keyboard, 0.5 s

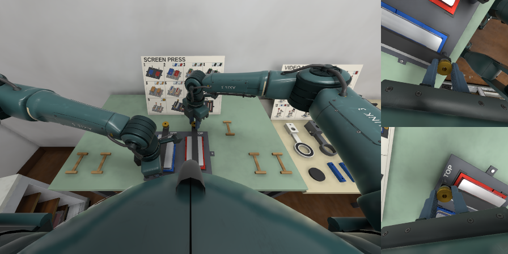R 18 435 383, 0 100 0, 64 0 -77, 29. L -114 435 175, 0 100 0, 23 0 -97, 27. Base. Head 0 50. Camera 524, 0 77 64, 100 0 0

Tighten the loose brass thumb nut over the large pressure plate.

R> e23 x9 L> e24 x8
